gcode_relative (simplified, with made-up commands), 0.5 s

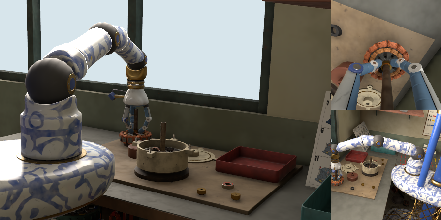R 563 399 70, 0 0 -100, 99 16 0, 23, tips 0 -18 146, 17 10 146, -17 10 146. Base. Camera -406 -1039 473, 60 78 -19, 80 -60 3

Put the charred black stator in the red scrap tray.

G91 G1 X-0.1 Y0.6 Z33.0 A0.0 B0.0 C-0.5 S35.3
M100 (thumb) 0.0 -7.7 0.4
M100 (index) 5.6 3.2 0.3
M100 (middle) -5.7 3.5 0.3
